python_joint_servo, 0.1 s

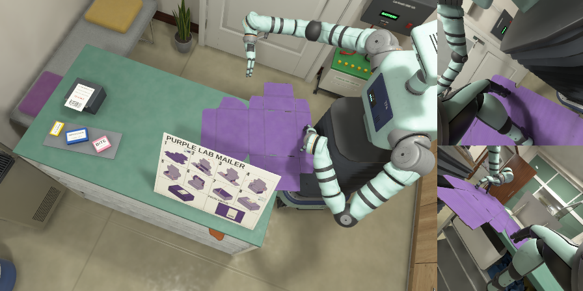R joints 46 47 -16 58 142 -108 -49, 539 -298 924, 3 34 -94, 7 94 34, 81, tips 12 -10 103, 18 89 104, 4 89 105. L joints 33 37 -40 128 99 -96 -12, 306 48 895, 12 -6 -99, 33 95 -2, 81, tips 12 11 103, 18 -86 105, 4 -90 105. Torso joints 266. Base. Camera 784 575 2101, -8 -38 -92, -100 1 8
right.servo_j([0.795, 0.828, -0.282, 1.016, 2.481, -1.890, -0.851])
right.gripper.move(0.081)
right.move_thumb(0.012, -0.010, 0.103)
right.move_index(0.018, 0.089, 0.104)
right.move_middle(0.004, 0.089, 0.105)
left.servo_j([0.577, 0.649, -0.696, 2.230, 1.727, -1.668, -0.201])
left.gripper.move(0.081)
left.move_thumb(0.012, 0.011, 0.103)
left.move_index(0.018, -0.086, 0.105)
left.move_middle(0.004, -0.090, 0.105)
torso.move(0.266)
base.move(0.000, 0.000, 0.000)

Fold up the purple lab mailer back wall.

right.servo_j([0.796, 0.830, -0.282, 1.019, 2.482, -1.890, -0.848])
right.move_middle(0.004, 0.090, 0.105)
left.servo_j([0.546, 0.635, -0.689, 2.220, 1.706, -1.671, -0.225])
left.move_thumb(0.013, 0.011, 0.104)
left.move_index(0.018, -0.089, 0.105)
torso.move(0.265)
